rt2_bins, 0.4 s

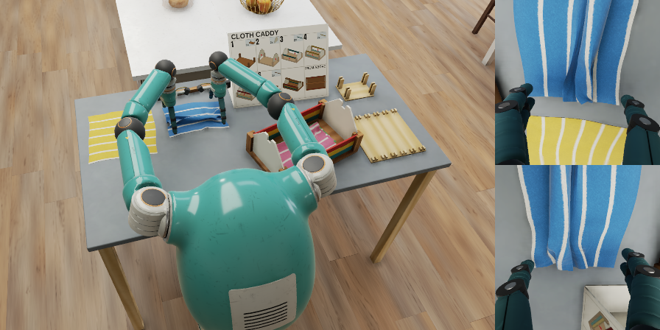R 659 -97 898, 4 0 -100, 100 3 4, 126, tips 0 -75 145, 12 73 147, -12 73 147. L 653 99 897, 3 1 -100, -100 -3 -3, 126, tips 0 75 145, 12 -74 146, -12 -73 147. Base. Camera -586 215 2090, 60 -22 -77, -29 -96 5

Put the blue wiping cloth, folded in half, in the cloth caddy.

0 130 129 132 129 124 128 0 128 128 128 128 128 128 128 128 128 130 127 131 127 125 127 0 128 128 128 128 128 128 128 128 128 128 128 128
